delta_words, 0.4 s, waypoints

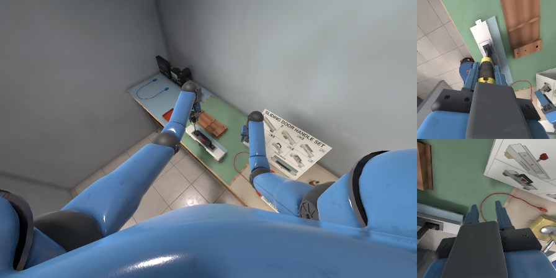R 248 791 470, 0 100 0, 97 0 -23, 40. L -94 687 563, 0 100 0, 98 0 22, 33. Base. Camera 1684, 0 86 52, 100 0 0

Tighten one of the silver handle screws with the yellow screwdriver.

R away 1 L left 3 down 3 away 1 cw 56 close 10 B500500500
